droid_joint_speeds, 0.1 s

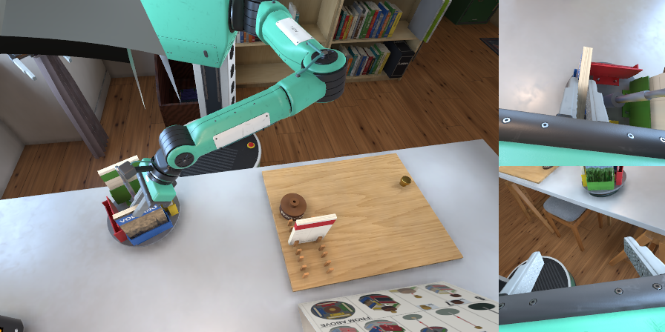R joints -17 52 44 129 -65 85 -38, 383 -366 257, 34 79 -51, 91 -41 -4, 110. L joints 97 37 -104 88 -87 40 5, 746 107 190, 45 -47 -76, -73 -69 0, 12. Torso joints 559. Base. Camera 981 427 790, -58 -12 -80, -25 97 3

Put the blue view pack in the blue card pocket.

[0.00, 0.00, 0.00, 0.00, 0.00, 0.00, 0.00, 0.00, -0.39, -0.29, 0.57, -0.78, 0.98, 0.63, -2.03, 1.00, 0.000, 0.000, 0.000, 0.00]
